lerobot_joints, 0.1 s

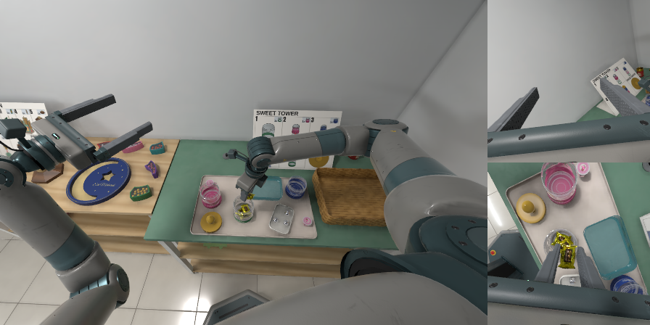R joints 63 46 -86 126 -121 81 45, 486 -177 949, 13 10 -99, 56 -83 -1, 34. L joints 30 4 10 127 64 -85 145, 624 104 1296, 59 -80 -7, -79 -56 -24, 128. Torso joints 859. Camera 129 -28 1581, 61 -23 -76, -36 -93 0
{"right_j1.pos": 62.5, "right_j2.pos": 46.3, "right_j3.pos": -85.6, "right_j4.pos": 125.6, "right_j5.pos": -120.8, "right_j6.pos": 81.3, "right_j7.pos": 45.2, "right_grip.pos": 27, "left_j1.pos": 29.7, "left_j2.pos": 4.4, "left_j3.pos": 9.6, "left_j4.pos": 127.2, "left_j5.pos": 64.2, "left_j6.pos": -84.9, "left_j7.pos": 145.1, "left_grip.pos": 100, "t1.pos": 859.0}

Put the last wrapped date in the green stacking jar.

{"right_j1.pos": 64.4, "right_j2.pos": 39.9, "right_j3.pos": -86.9, "right_j4.pos": 121.0, "right_j5.pos": -114.5, "right_j6.pos": 87.9, "right_j7.pos": 49.2, "right_grip.pos": 22, "left_j1.pos": 29.8, "left_j2.pos": 4.4, "left_j3.pos": 9.6, "left_j4.pos": 127.4, "left_j5.pos": 64.2, "left_j6.pos": -85.0, "left_j7.pos": 145.3, "left_grip.pos": 100, "t1.pos": 858.1}
